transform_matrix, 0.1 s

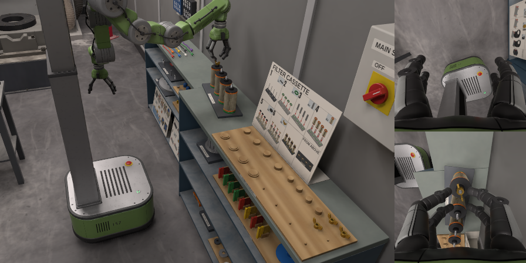R 620 -23 944, 0 0 -100, 100 -3 0, 28, tips 19 -23 146, 18 22 146, -18 22 146, -18 -22 146. L 74 433 606, 0 0 -100, 93 -36 0, 126, tips 18 74 147, 18 -74 147, -18 -74 147, -18 74 147. Base. Camera -89 -1525 1622, 31 76 -57, 93 -36 3
right matrix: 0.027 1.000 0.004 0.620 1.000 -0.027 -0.001 -0.023 -0.001 0.004 -1.000 0.944; gripper: 0.028; thumb: 0.019 -0.023 0.146; index: 0.018 0.022 0.146; middle: -0.018 0.022 0.146; ring: -0.018 -0.022 0.146
left matrix: 0.363 0.932 0.002 0.074 0.932 -0.363 -0.004 0.433 -0.003 0.004 -1.000 0.606; gripper: 0.126; thumb: 0.018 0.074 0.147; index: 0.018 -0.074 0.147; middle: -0.018 -0.074 0.147; ring: -0.018 0.074 0.147
base: 0.000 0.000 0.000

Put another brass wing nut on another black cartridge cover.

right matrix: 0.027 1.000 0.000 0.614 1.000 -0.027 -0.001 -0.056 -0.001 0.000 -1.000 0.960; gripper: 0.031; index: 0.018 0.023 0.146; middle: -0.018 0.023 0.146; ring: -0.018 -0.023 0.146
left matrix: 0.363 0.932 0.003 0.074 0.932 -0.363 -0.003 0.433 -0.002 0.004 -1.000 0.606
